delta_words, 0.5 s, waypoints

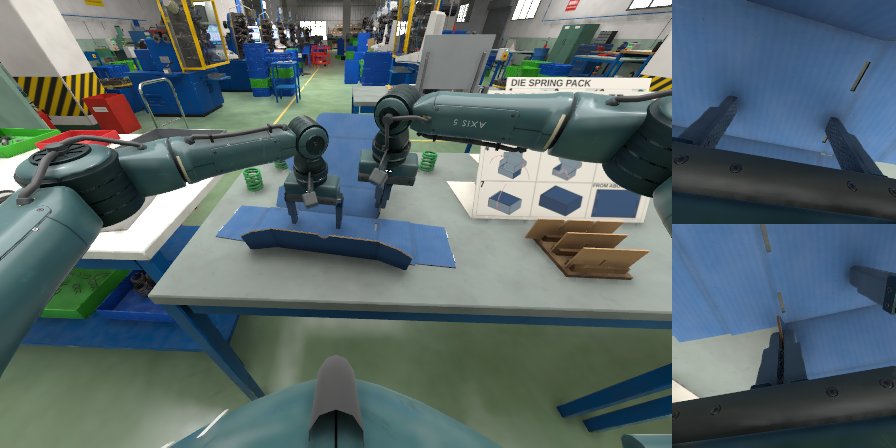R 104 298 433, 2 98 18, -99 -1 16, 3. L -48 348 427, 2 100 9, -99 0 17, 100. Base. Head 0 40. Camera 364, 0 64 76, 100 0 0

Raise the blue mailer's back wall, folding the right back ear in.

R left 7 down 30 near 28 tipaway 5 ccw 1 tipright 1 close 3 L left 2 down 14 away 1 ccw 1 open 1 B500500500
